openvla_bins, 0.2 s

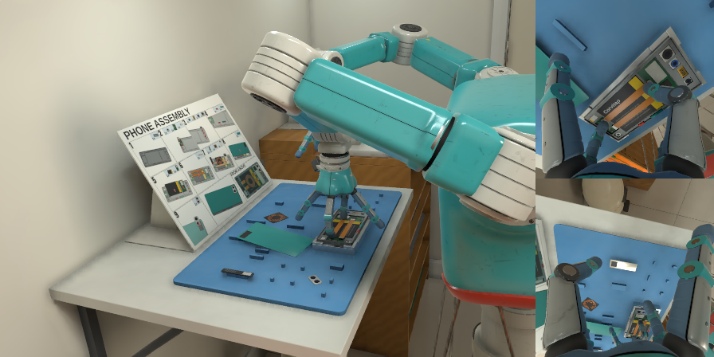R 157 -72 1218, 9 94 33, 52 24 -82, 83, tips 0 -48 123, 97 0 108, 0 49 123, -95 0 110. L 148 95 1010, 9 94 34, 42 -34 84, 72, tips 0 41 122, 88 0 115, 0 -44 122, -90 0 114. Base. Camera 480, -9 -94 -33

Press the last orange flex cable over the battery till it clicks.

128 128 128 128 128 128 168 128 128 128 128 128 128 128 128 128 128 128 128 128 124 127 128 128 128 167 128 130 128 130 128 127 128 125 128 128 128 128 128 128 128
